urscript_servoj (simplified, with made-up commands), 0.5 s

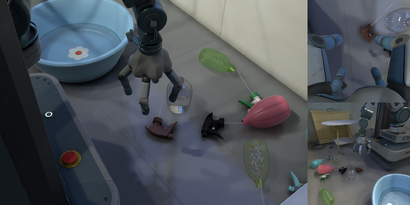R joints 61 46 33 127 -2 19 24, 59 -440 212, 2 -2 -100, -65 -76 0, 102, tips 0 -61 158, 60 0 158, 0 60 158, -60 0 158. Torso joints 21. Camera -624 -83 966, 62 -33 -72, -47 -88 0
servoj([1.0590, 0.8099, 0.5846, 2.2153, -0.0262, 0.3333, 0.4190])
rq_move(92)
set_thumb([0.000, -0.061, 0.158])
set_index([0.060, 0.000, 0.158])
set_middle([0.000, 0.060, 0.158])
set_ring([-0.060, 0.000, 0.158])
set_torso([0.021])

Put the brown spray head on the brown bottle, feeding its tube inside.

servoj([1.1580, 0.6340, 0.6908, 2.2047, -0.0372, 0.2242, -0.5135])
rq_move(84)
set_thumb([0.000, -0.064, 0.158])
set_index([0.063, 0.000, 0.158])
set_middle([0.000, 0.063, 0.158])
set_ring([-0.063, 0.000, 0.158])
